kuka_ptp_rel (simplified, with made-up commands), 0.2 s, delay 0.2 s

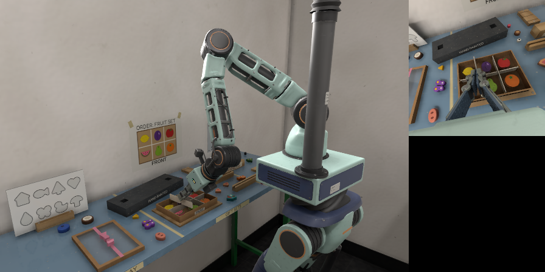R joints -43 51 34 138 -116 71 -12, 302 320 867, 71 10 -69, 16 -99 1, 1. Torso joints 399. Base. Camera -496 820 1333, 77 -58 -25, -60 -80 -1

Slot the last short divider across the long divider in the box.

PTP_REL {A1 -1.18, A2 1.47, A3 -0.47, A4 -0.62, A5 0.17, A6 1.61, A7 1.23}
GRIP(0.0)
